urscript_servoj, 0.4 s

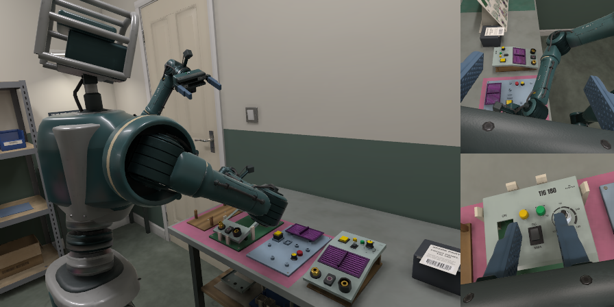R joints 56 15 -78 90 12 -77 -104, 570 -11 100, 73 0 -69, 0 -100 0, 37. L joints 80 32 -30 94 -62 87 -35, 424 65 541, -7 -90 -43, -97 17 -19, 110. Torso joints 448. Base. Camera -222 -725 547, 67 71 -22, 71 -70 -7
servoj([0.9740, 0.2596, -1.3667, 1.5626, 0.2167, -1.3418, -1.8216]) # right
rq_move(170) # right
servoj([1.4049, 0.5519, -0.5311, 1.6412, -1.0779, 1.5242, -0.6050]) # left
rq_move(0) # left
set_torso([0.448])
set_base([0.000, 0.000, 0.0000])

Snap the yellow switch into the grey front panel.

servoj([0.9446, 0.5160, -1.3386, 1.8138, 0.2592, -1.3422, -1.8378]) # right
servoj([1.4037, 0.5527, -0.5306, 1.6424, -1.0777, 1.5240, -0.6052]) # left
